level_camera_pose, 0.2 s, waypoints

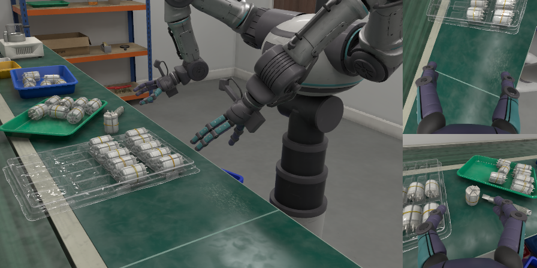R -162 352 1108, -87 43 -24, -30 -10 95, 65, tips 0 -39 96, 8 37 97, -8 37 97. L 30 299 683, -55 81 21, 65 27 71, 83, tips 0 50 96, 8 -49 97, -8 -49 97. Camera 451, 1 38 92, 100 -1 0
R459588527413543476470490595065t500500500i500500500m500500500 L508575421445581521565527571083t500500500i500500500m500500500

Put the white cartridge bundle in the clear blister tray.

R459594527409539487485498599058t500503500i500496500m500496500 L505577417448585512561527574083
